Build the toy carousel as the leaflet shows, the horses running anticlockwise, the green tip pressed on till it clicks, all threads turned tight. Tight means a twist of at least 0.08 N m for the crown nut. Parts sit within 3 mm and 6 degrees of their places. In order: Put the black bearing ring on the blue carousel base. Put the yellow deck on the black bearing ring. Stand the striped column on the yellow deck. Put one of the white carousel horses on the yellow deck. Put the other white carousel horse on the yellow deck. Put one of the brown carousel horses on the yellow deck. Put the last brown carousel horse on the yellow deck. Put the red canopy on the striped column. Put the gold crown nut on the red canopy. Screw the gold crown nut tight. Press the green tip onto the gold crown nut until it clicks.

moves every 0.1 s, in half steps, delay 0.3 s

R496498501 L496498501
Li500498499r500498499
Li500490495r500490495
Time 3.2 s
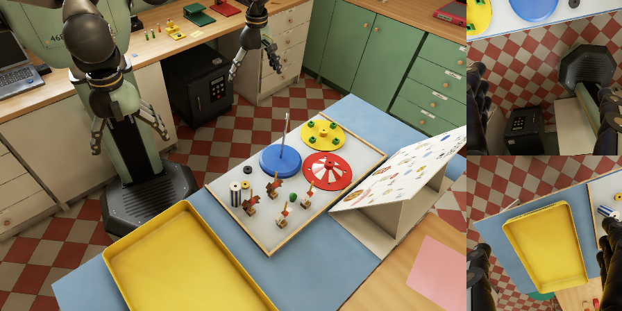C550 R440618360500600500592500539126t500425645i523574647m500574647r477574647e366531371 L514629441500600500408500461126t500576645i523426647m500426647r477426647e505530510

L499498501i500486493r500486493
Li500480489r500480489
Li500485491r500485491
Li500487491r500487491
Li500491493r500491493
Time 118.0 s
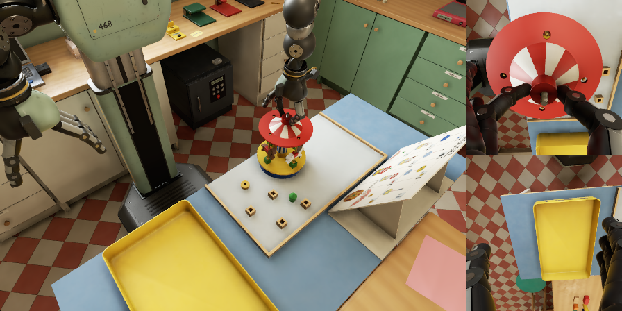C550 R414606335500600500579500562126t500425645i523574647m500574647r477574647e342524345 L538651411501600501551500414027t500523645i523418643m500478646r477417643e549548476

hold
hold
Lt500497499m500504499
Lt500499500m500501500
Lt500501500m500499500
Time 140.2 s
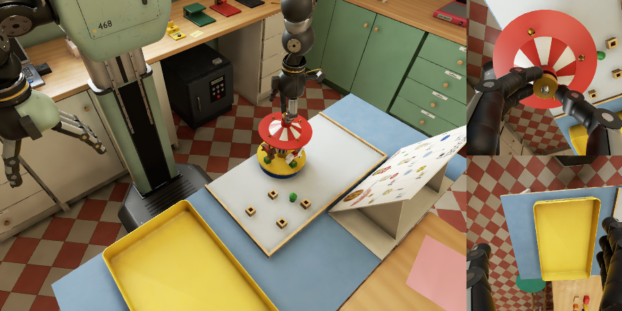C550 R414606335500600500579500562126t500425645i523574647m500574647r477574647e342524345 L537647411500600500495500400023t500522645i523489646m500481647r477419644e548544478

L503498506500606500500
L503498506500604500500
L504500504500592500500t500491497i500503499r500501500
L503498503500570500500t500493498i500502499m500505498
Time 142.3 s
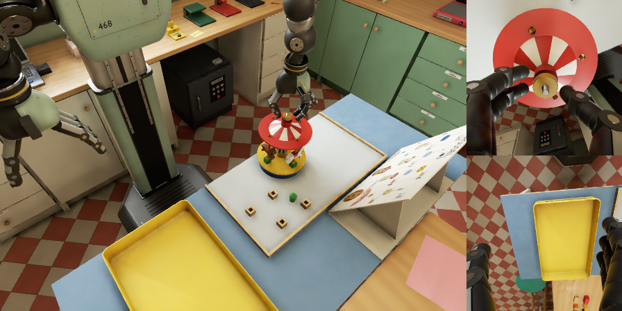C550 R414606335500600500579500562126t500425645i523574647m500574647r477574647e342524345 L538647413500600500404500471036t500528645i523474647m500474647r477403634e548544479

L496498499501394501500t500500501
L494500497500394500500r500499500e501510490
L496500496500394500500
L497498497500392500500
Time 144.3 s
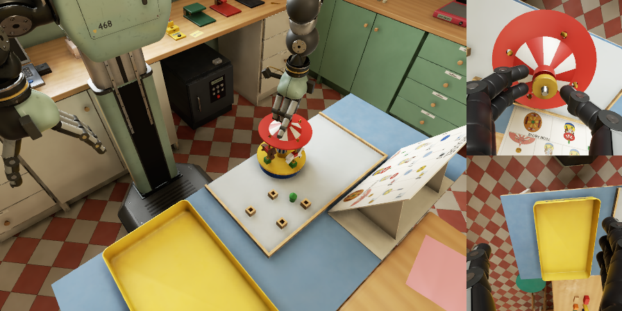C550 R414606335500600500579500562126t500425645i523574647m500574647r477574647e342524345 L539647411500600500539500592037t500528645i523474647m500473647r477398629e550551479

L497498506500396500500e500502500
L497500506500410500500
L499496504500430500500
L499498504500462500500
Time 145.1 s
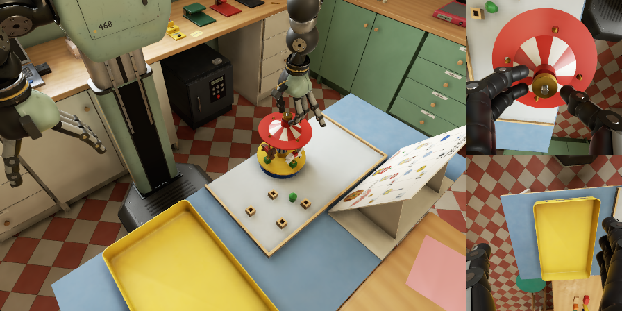C550 R414606335500600500579500562126t500425645i523574647m500574647r477574647e342524345 L539647412500600500433500574037t500528645i523474647m500473647r477398629e550552481

Lt500494500i500505500m500505500
Li500505500m500505500
Lt500494500i500505500m500505500
Lt500494500i500505500m500505500
Lt500497500i500505500m500505500
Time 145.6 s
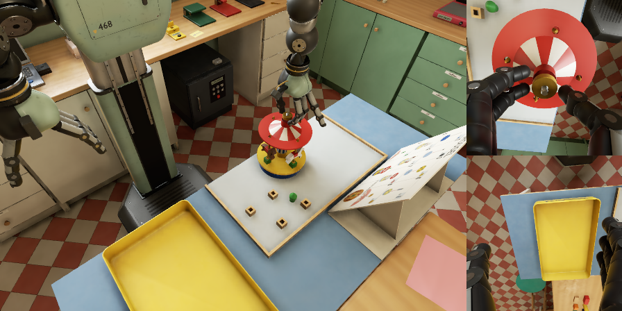C550 R414606335500600500579500562126t500425645i523574647m500574647r477574647e342524345 L539647412500600500433500574029t500524645i523477647m500477647r477398629e550552481

Lt500500499i500505500m500501500
Lt500500499i500505500
Li500505500
Li500505500
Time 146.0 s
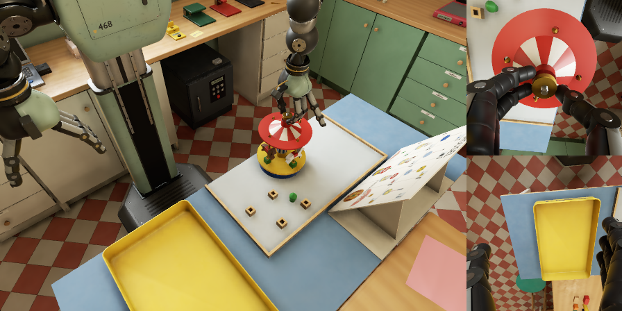C550 R414606335500600500579500562126t500425645i523574647m500574647r477574647e342524345 L539647412500600500433500574024t500522646i523483647m500479647r477398629e550552481

Li500505500
Li500503500
Lt500496499i500502499m500504499
Lt500493498i500504498m500507498r500503502
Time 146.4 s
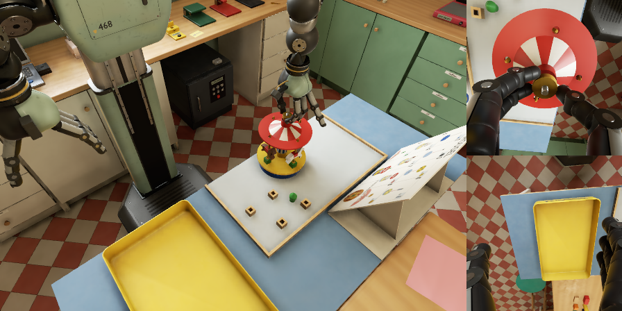C550 R414606335500600500579500562126t500425645i523574647m500574647r477574647e342524345 L539647412500600500433500574025t500523645i523488647m500479647r477398629e550552481

L499498501500506500500t500490497i500506497m500508497r500507506
L499498501500528500500
L500498500500556500500t500492498m500507498r500506505e497488491
L500498497500582500500t500494498i500504498m500506498r500506505
L500498497500598500500r500506504
L497498497499606501500t500492497i500505498m500507498r500505503
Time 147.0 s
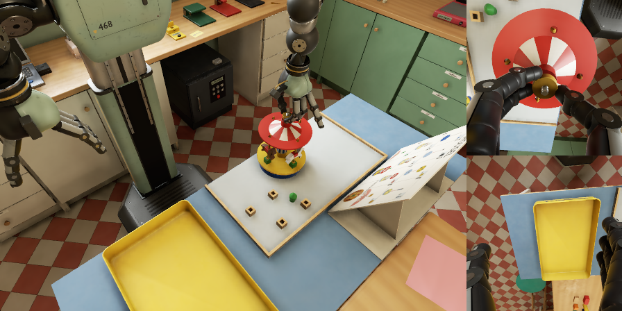C550 R414606335500600500579500562126t500425645i523574647m500574647r477574647e342524345 L540647412500600500444500583022t500521645i523488646m500480647r477403634e550551480

L497498497499606501500t500491497i500506498e496486490
L497498497500608500500m500508498r500499499
L496498499499608499500
L494498500499608499500e494486489
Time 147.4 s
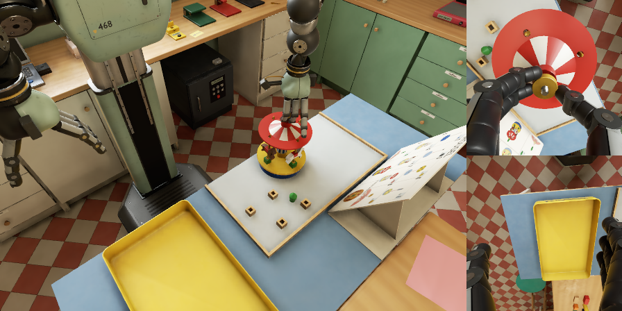C550 R414606335500600500579500562126t500425645i523574647m500574647r477574647e342524345 L540647411500600500515500599023t500521645i523489646m500480647r477414642e549549479

L494498500500606500500
L494498500500608500500
L493498501500606500500e494484489
L491498503500608500500
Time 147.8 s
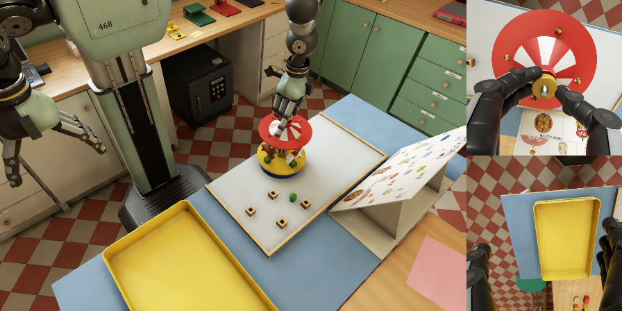C550 R414606335500600500579500562126t500425645i523574647m500574647r477574647e342524345 L539647410500600500582500557022t500521645i523489646m500480647r477416643e548546477

L493498504500606500500e501502499
L494498506500606500500
L494498506500608500500
L496498507500608500500e501502501
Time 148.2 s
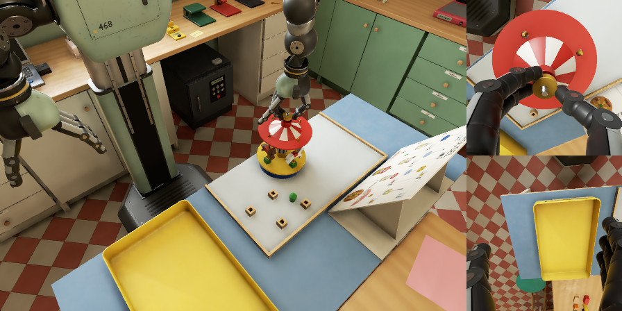C550 R414606335500600500579500562126t500425645i523574647m500574647r477574647e342524345 L538647410500600500598500480022t500521645i523489646m500481647r477416643e548544476

L496498507499606501500e503508506
L497498508500606500500
L499498507499608499500
L500498508499608499500e501506501
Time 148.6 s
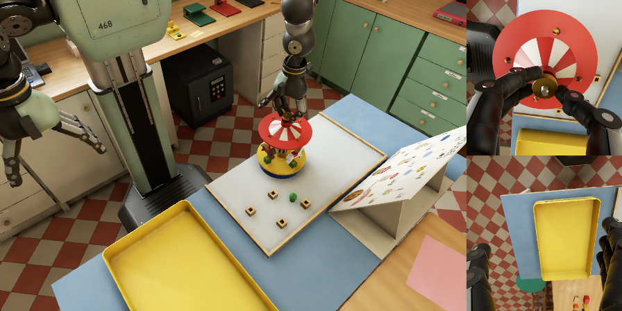C550 R414606335500600500579500562126t500425645i523574647m500574647r477574647e342524345 L537647411500600500553500415022t500521645i523489646m500481647r477416643e548544477

L500498508500606500500
L501498507500608500500
L503498506500608500500
L503498506500606500500e503508503
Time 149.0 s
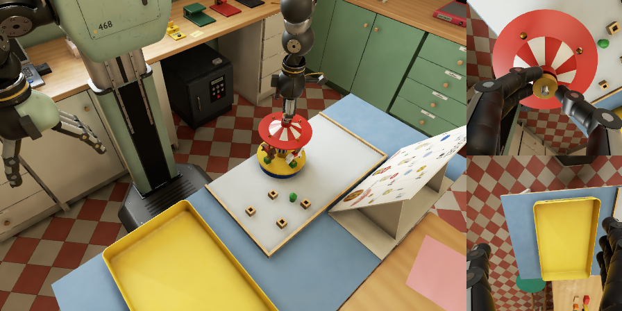C550 R414606335500600500579500562126t500425645i523574647m500574647r477574647e342524345 L537647412500600500475500403022t500521645i523489646m500481647r477416643e548544478

L504498504499604501500
L504498504499590501500
L503498503500570500500t500493498i500504499m500506499r500496498
L500498503500540500500t500498499i500501499m500502499r500499499
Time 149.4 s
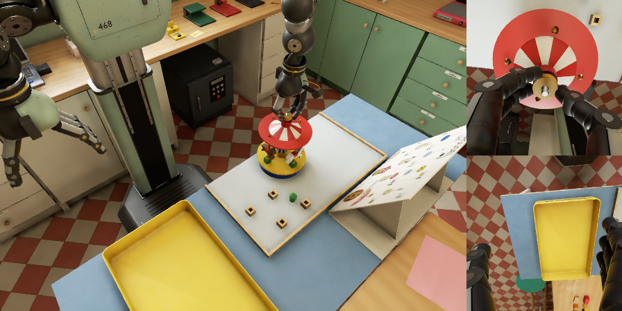C550 R414606335500600500579500562126t500425645i523574647m500574647r477574647e342524345 L538647413500600500412500452022t500521645i523489646m500481647r477416643e548545479

L500498503500514500500t500501500i500499500m500499500r500501500
Lr500501501
Lt500501500i500499500m500499500
Lt500501500i500499500m500499500
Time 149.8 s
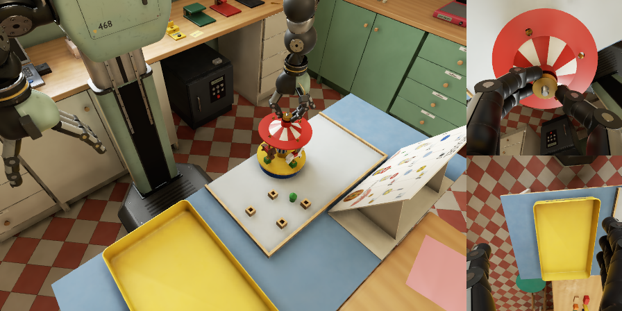C550 R414606335500600500579500562126t500425645i523574647m500574647r477574647e342524345 L538647413500600500400500493024t500522645i523488646m500480647r477415643e548544479

Lt500503500i500496500m500497500r500498499
Lt500506500i500490500m500495500r500492495
Li500487500m500496500r500488491
Lt500502500i500491500r500491494
Lr500489491
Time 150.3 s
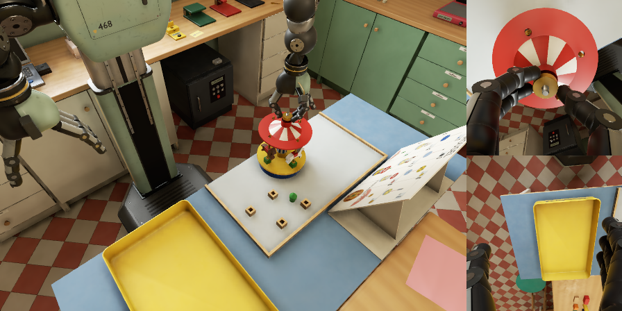C550 R414606335500600500579500562126t500425645i523574647m500574647r477574647e342524345 L538647413500600500400500493029t500525645i523485646m500478647r477414642e548544479

Lt500498500i500499500
L499498501499496499500t500500499i500499500m500499500
L496498501499472499500r500496497
L496498501500444500500t500501500
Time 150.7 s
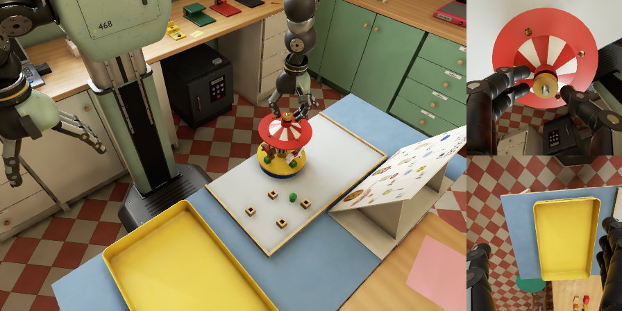C550 R414606335500600500579500562126t500425645i523574647m500574647r477574647e342524345 L538647413500600500400500493035t500528645i523475647m500475647r477403634e548544479

L496500501501418501500e501504496
L494500500500400500500
L494498497500394500500r500499499
L494498497500392500500
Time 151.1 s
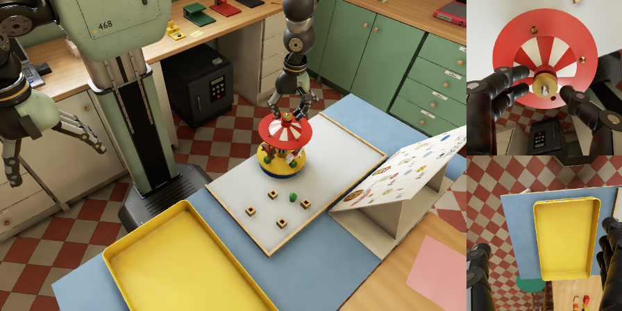C550 R414606335500600500579500562126t500425645i523574647m500574647r477574647e342524345 L538647413500600500407500464036t500528645i523474647m500474647r477398630e549545479

L496498499500394500500r500498498
L497498497500394500500e500506492
L497500497500392500500
L499498496500394500500
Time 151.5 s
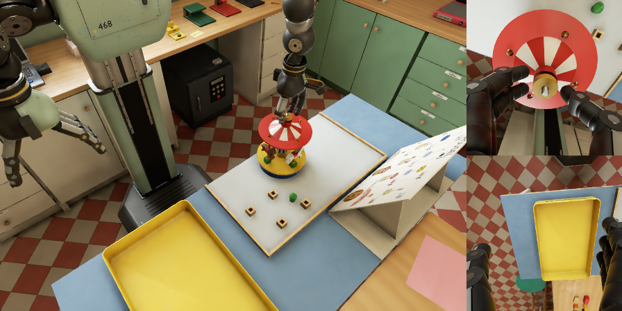C550 R414606335500600500579500562126t500425645i523574647m500574647r477574647e342524345 L537647412500600500461500408036t500529645i523474647m500474647r477399631e549548479

L500498497500392500500
L500498497500392500500
L501500499501394501500e499502490
L504500499501394501500e496486487
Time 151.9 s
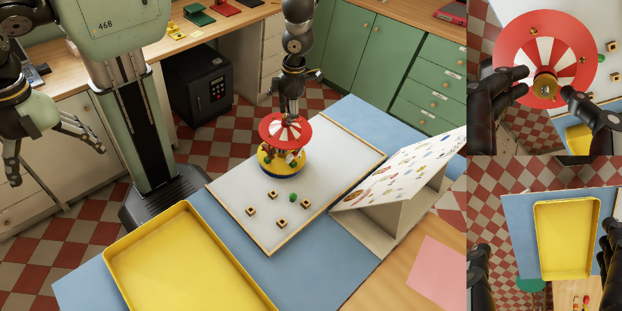C550 R414606335500600500579500562126t500425645i523574647m500574647r477574647e342524345 L537647411500600499539499408036t500529645i523474647m500474647r477399631e550551479

L504498499501392499500
L503496500501392499500
L503498503500394500500e501512499
L503500503500394500500e499492499
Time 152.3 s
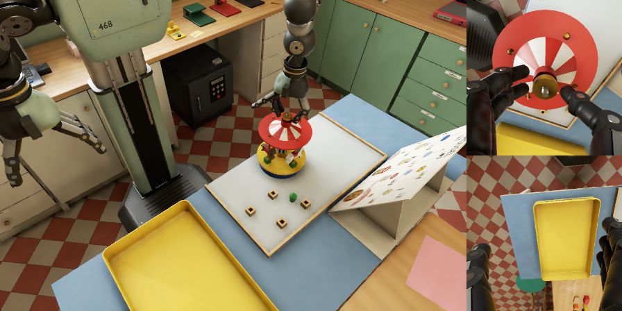C550 R414606335500600500579500562126t500425645i523574647m500574647r477574647e342524345 L538647410500600500594500465036t500529645i523474647m500474647r477399631e550550478

L504500504500392500500e497488497
L503498503500392500500
L501498504500394500500
L501498507500394500500e500502500
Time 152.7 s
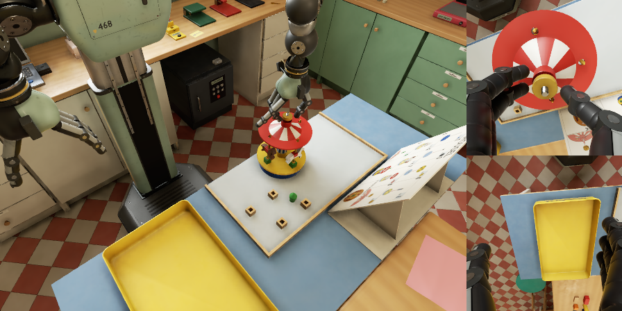C550 R414606335500600500579500562126t500425645i523574647m500574647r477574647e342524345 L539648410500600500590500544036t500529645i523474647m500474647r477399631e550550478

L501498507500392500500e497490497
L500498506500394500500
L499498507500394500500e501508501
L499498507500396500500
